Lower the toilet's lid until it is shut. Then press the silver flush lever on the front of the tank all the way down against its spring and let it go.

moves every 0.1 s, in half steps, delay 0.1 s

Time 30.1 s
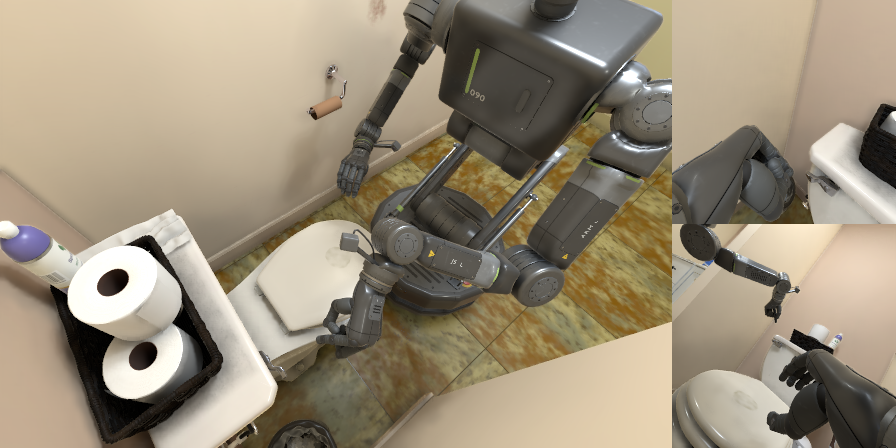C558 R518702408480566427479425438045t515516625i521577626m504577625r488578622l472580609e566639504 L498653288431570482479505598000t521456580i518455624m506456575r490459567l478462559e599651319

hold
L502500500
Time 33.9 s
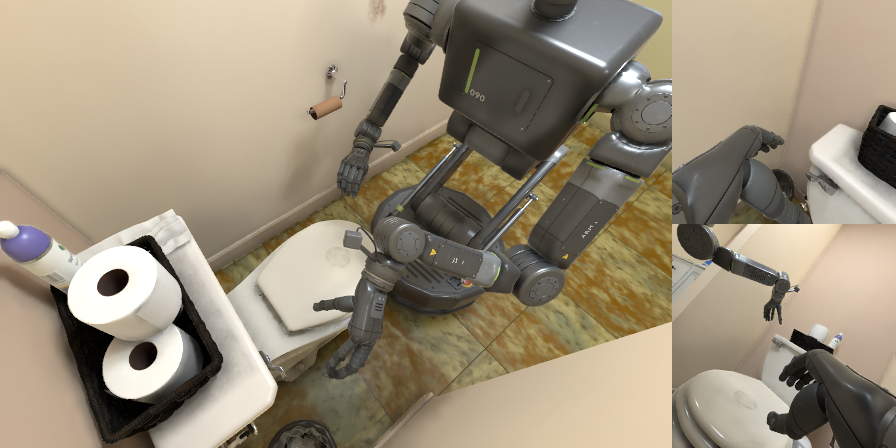C558 R518702408480566427479425438045t515516625i521577626m504577625r488578622l472580609e566639504 L499653288430570482479505598096t515512623i521396625m504394625r488393621l473398604e600651320

hold
hold
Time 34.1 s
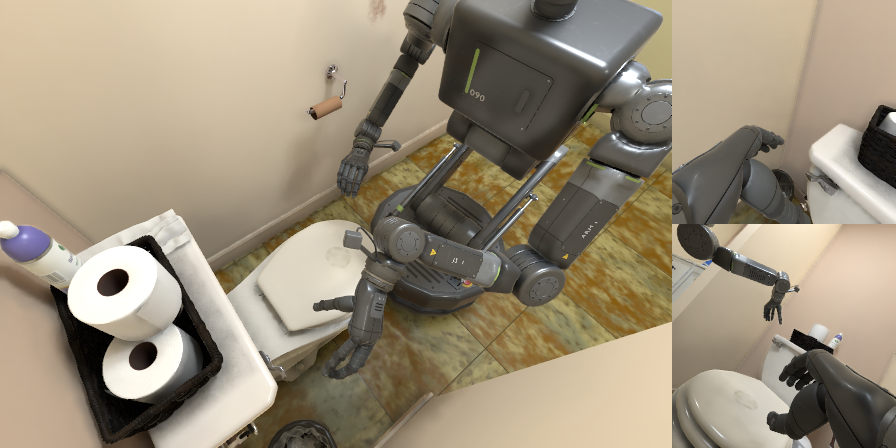C558 R518702408480566427479425438045t515516625i521577626m504577625r488578622l472580609e566639504 L499653288430570482479505598096t515512623i521396625m504394625r488393621l473398604e600651320

hold
hold
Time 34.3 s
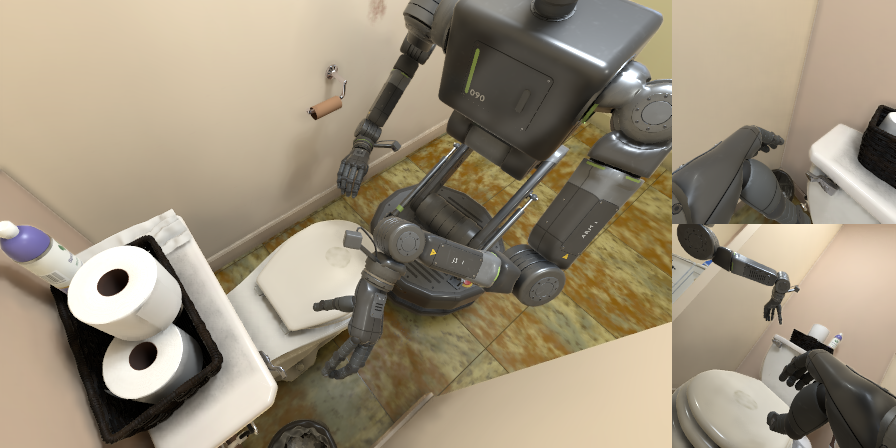C558 R518702408480566427479425438045t515516625i521577626m504577625r488578622l472580609e566639504 L499653288430570482479505598096t515512623i521396625m504394625r488393621l473398604e600651320

hold
hold
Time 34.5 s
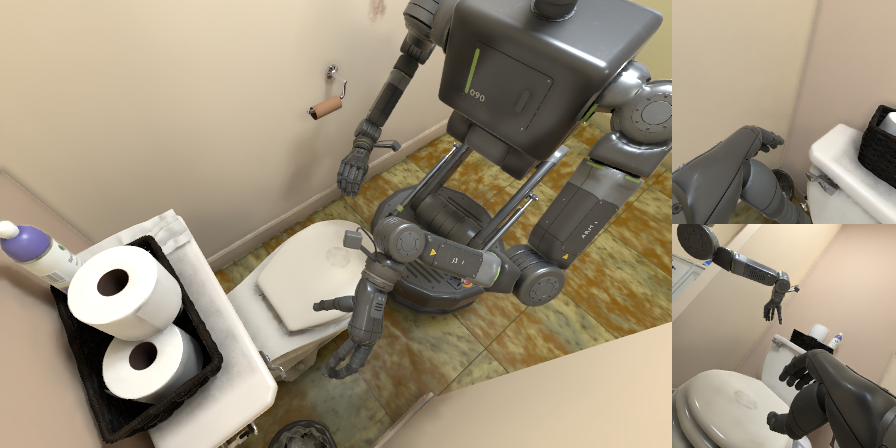C558 R518702408480566427479425438045t515516625i521577626m504577625r488578622l472580609e566639504 L499653288430570482479505598096t515512623i521396625m504394625r488393621l473398604e600651320

hold
hold
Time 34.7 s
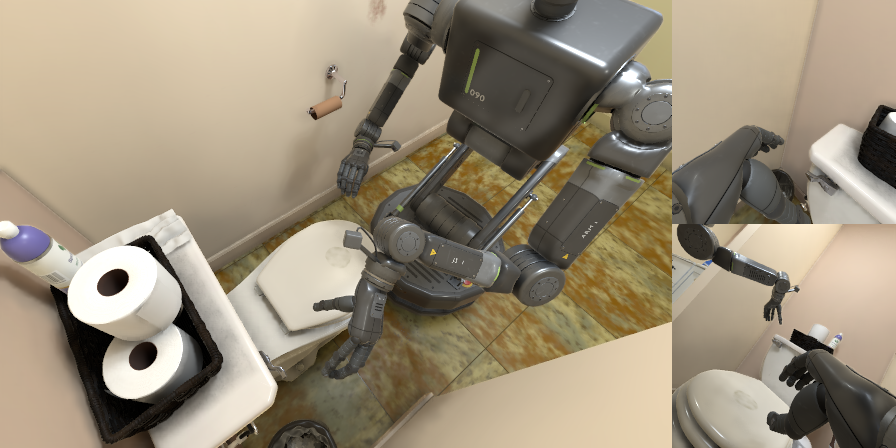C558 R518702408480566427479425438045t515516625i521577626m504577625r488578622l472580609e566639504 L499653288430570482479505598096t515512623i521396625m504394625r488393621l473398604e600651320

hold
hold
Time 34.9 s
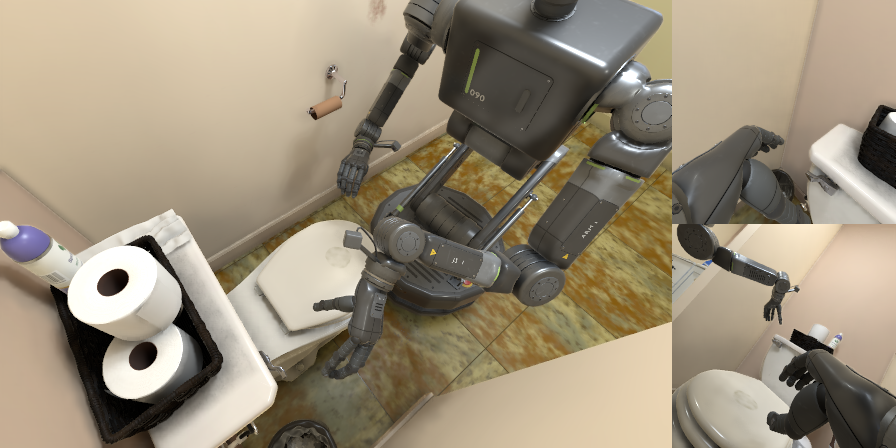C558 R518702408480566427479425438045t515516625i521577626m504577625r488578622l472580609e566639504 L499653288430570482479505598096t515512623i521396625m504394625r488393621l473398603e600651320

hold
hold
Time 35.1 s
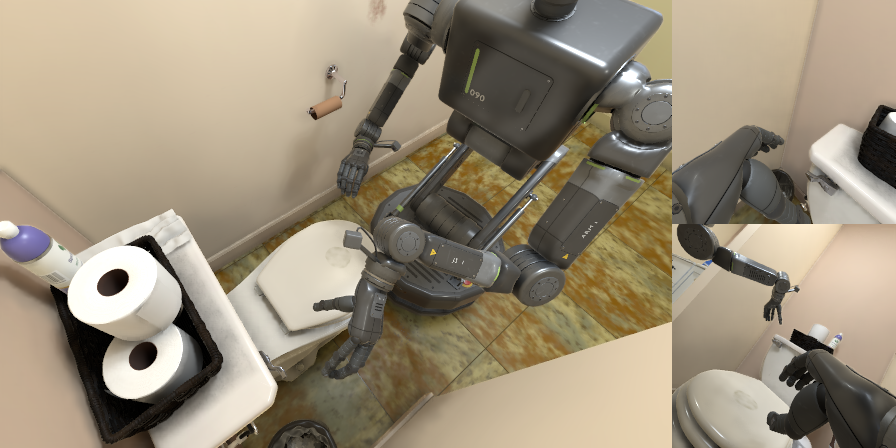C558 R518702408480566427479425438045t515516625i521577626m504577625r488578622l472580609e566639504 L499653288430570482479505598096t515512623i521396625m504394625r488393621l473398603e600651320

hold
hold
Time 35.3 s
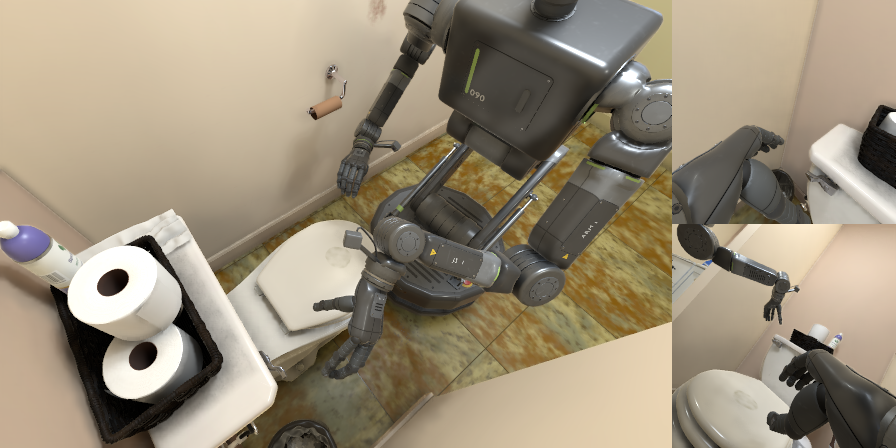C558 R518702408480566427479425438045t515516625i521577626m504577625r488578622l472580609e566639504 L499653288430570482479505598096t515512623i521396625m504394625r488393621l473398603e600651320

hold
hold
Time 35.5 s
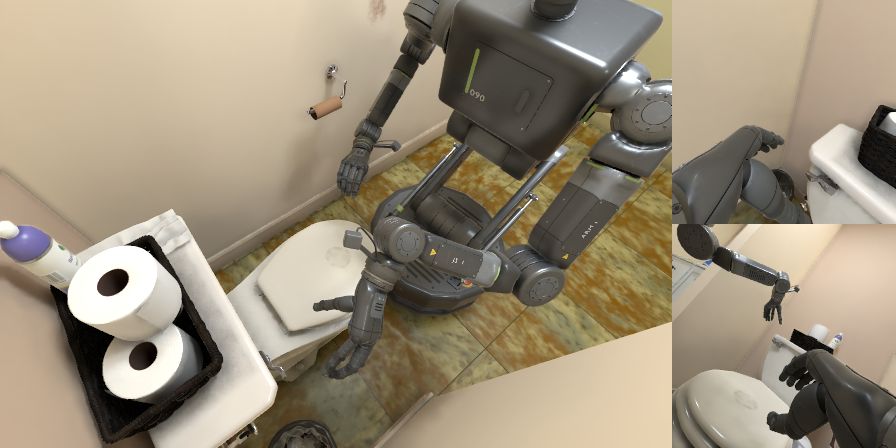C558 R518702408480566427479425438045t515516625i521577626m504577625r488578622l472580609e566639504 L499653288430570482479505598096t515512623i521396625m504394625r488393621l472398603e600651320

hold
hold
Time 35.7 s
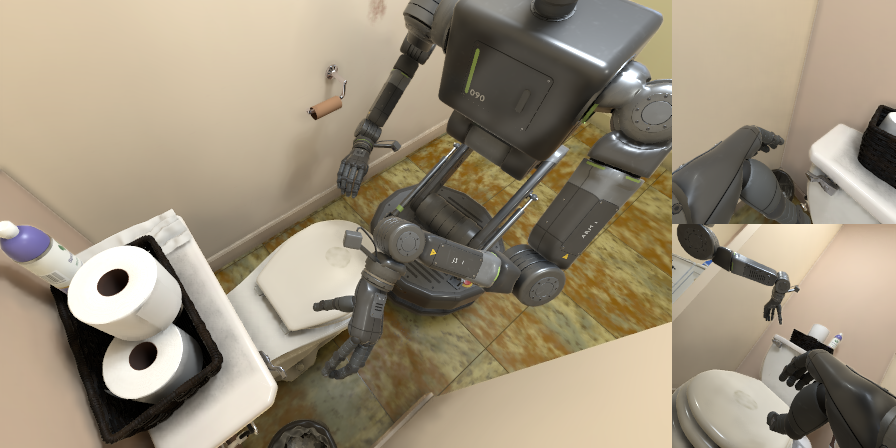C558 R518702408480566427479425438045t515516625i521577626m504577625r488578622l472580609e566639504 L499653288430570482479505598096t515512623i521396625m504394625r488393621l472398603e600651320

hold
hold
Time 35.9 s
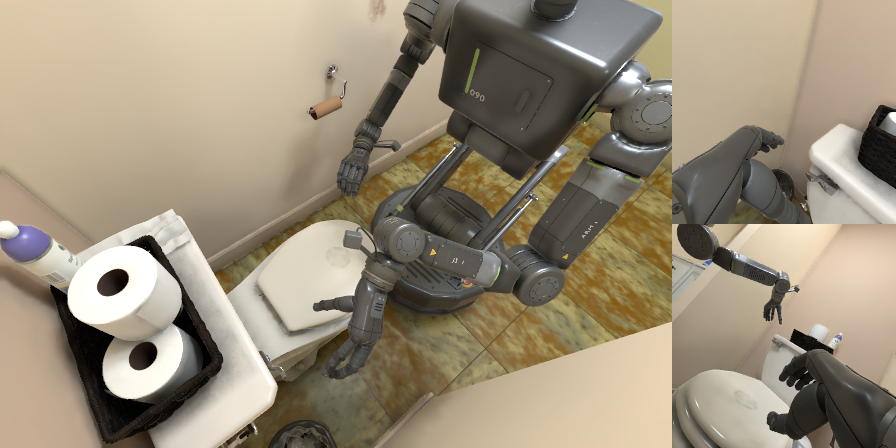C558 R518702408480566427479425438045t515516625i521577626m504577625r488578622l472580609e566639504 L499653288430570482479505598096t515512623i521396625m504394625r488393621l472397603e600651320

hold
hold
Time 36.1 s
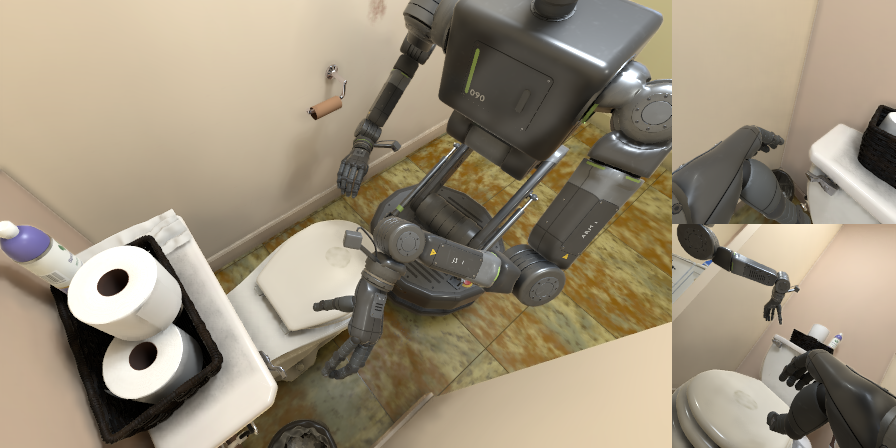C558 R518702408480566427479425438045t515516625i521577626m504577625r488578622l472580609e566639504 L499653288430570482479505598096t515512623i521396625m504394625r488393621l472397603e600651320

hold
hold
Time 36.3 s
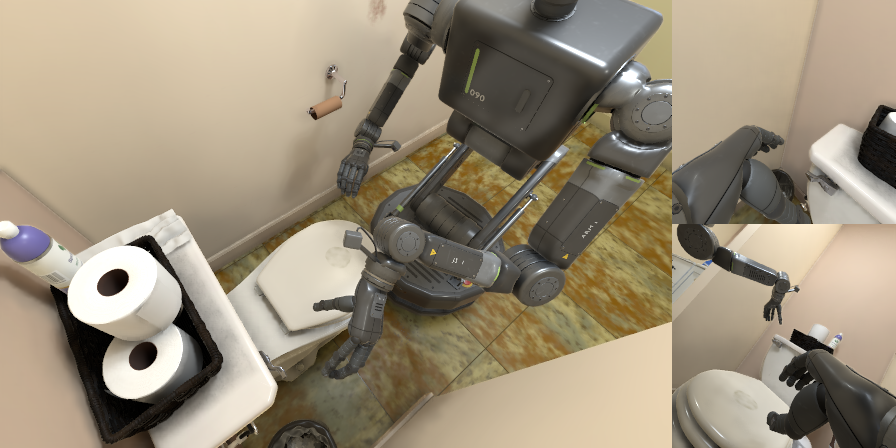C558 R518702408480566427479425438045t515516625i521577626m504577625r488578622l472580609e566639504 L499653288430570482479505598096t515512623i521396625m504394625r488393621l472397603e600651320

hold
hold
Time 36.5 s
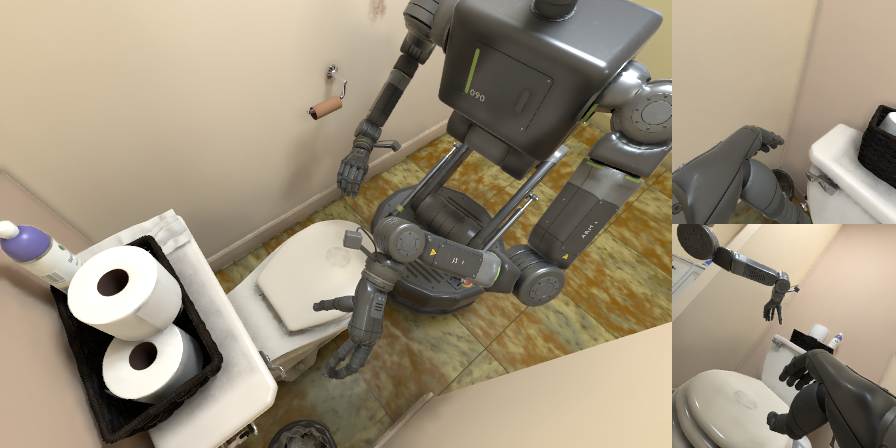C558 R518702408480566427479425438045t515516625i521577626m504577625r488578622l472580609e566639504 L499653288430570482479505598096t515512623i521396625m504394625r488393621l472397603e600651320

hold
hold
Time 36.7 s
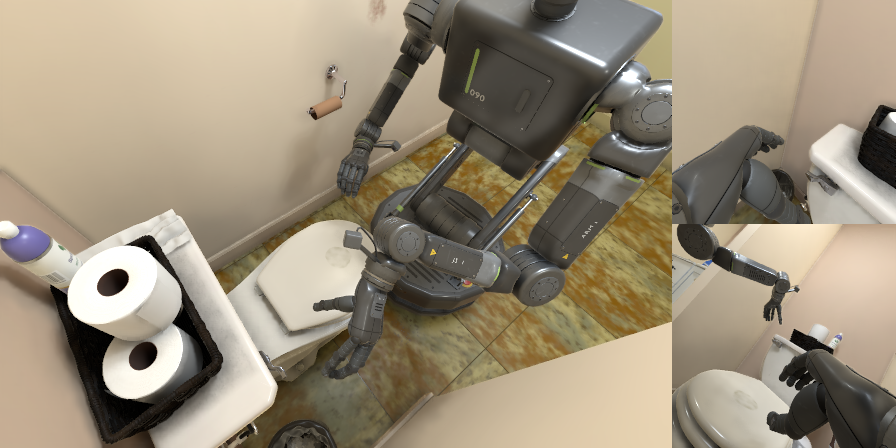C558 R518702408480566427479425438045t515516625i521577626m504577625r488578622l472580609e566639504 L499653288430570482479505598096t515512623i521396625m504394625r488393621l472397603e600651320

hold
hold
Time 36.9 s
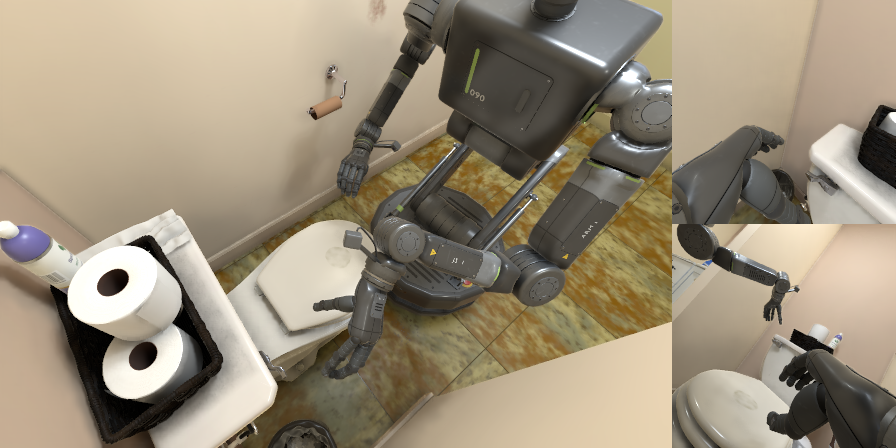C558 R518702408480566427479425438045t515516625i521577626m504577625r488578622l472580609e566639504 L499653288430570482479505598096t515512623i521396625m504394625r488393621l472397603e600651320

hold
hold
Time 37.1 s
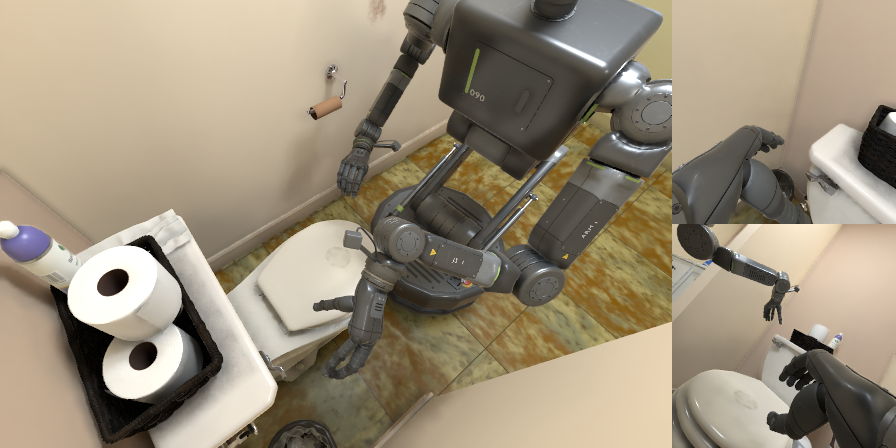C558 R518702408480566427479425438045t515516625i521577626m504577625r488578622l472580609e566639504 L499653288430570482479505598096t515512623i521396625m504394625r488393621l472397603e600651320

hold
hold
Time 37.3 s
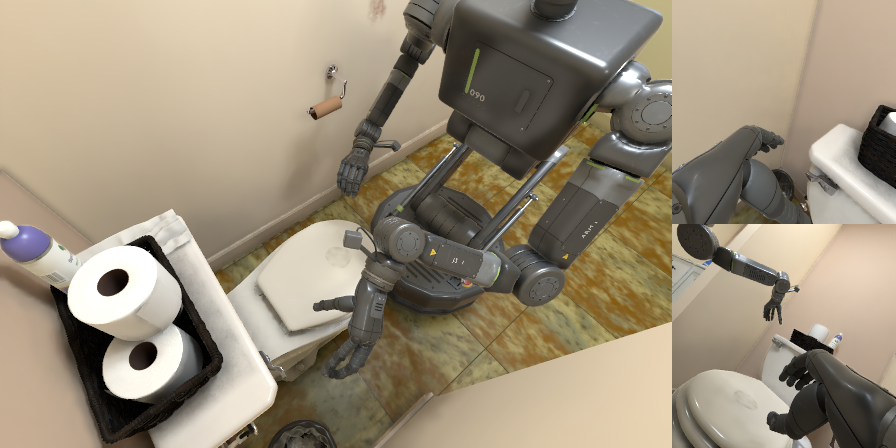C558 R518702408480566427479425438045t515516625i521577626m504577625r488578622l472580609e566639504 L499653288430570482479505598096t515512623i521396625m504394625r488393621l472397603e600651320

done
